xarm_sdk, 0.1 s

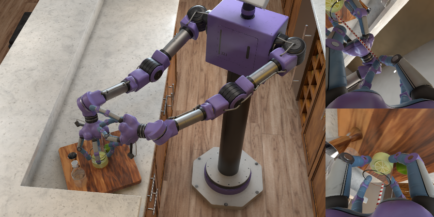R 851 -305 93, 28 29 -92, -71 71 0, 73, tips 0 -46 178, 48 0 178, 0 47 178, -52 0 179. L 833 -258 307, 29 -94 -19, 95 30 -4, 1, tips 0 10 179, 122 0 174, 0 -11 179, -122 0 174. Camera 1589 644 1605, -55 -42 -72, -57 82 -4
right.set_servo_cartesian([850.5, -305.4, 92.7, 179.9, 23.8, -135.2])
right.set_gripper_position(319)
right.move_thumb(0.0, -45.8, 178.4)
right.move_index(47.7, -0.2, 178.5)
right.move_middle(-0.1, 47.1, 178.4)
right.move_ring(-51.8, 0.0, 178.8)
left.set_servo_cartesian([833.4, -257.8, 306.8, -168.7, 79.0, 118.7])
left.set_gripper_position(4)
left.move_thumb(0.0, 10.1, 178.6)
left.move_index(121.8, 0.0, 174.2)
left.move_middle(-0.1, -10.5, 179.0)
left.move_ring(-121.8, 0.0, 174.2)

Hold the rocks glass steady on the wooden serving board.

right.set_servo_cartesian([850.7, -305.9, 92.7, 179.8, 24.0, -135.2])
right.set_gripper_position(255)
right.move_thumb(0.0, -37.9, 175.9)
right.move_index(35.4, 0.1, 174.8)
right.move_middle(-0.4, 35.4, 174.9)
right.move_ring(-38.1, 0.1, 175.1)
left.set_servo_cartesian([832.8, -259.0, 291.8, -171.2, 77.0, 116.3])
left.set_gripper_position(0)
left.move_thumb(0.0, 5.5, 176.0)
left.move_index(121.9, 0.0, 174.2)
left.move_middle(-0.5, -2.5, 174.4)
left.move_ring(-121.9, 0.0, 174.2)
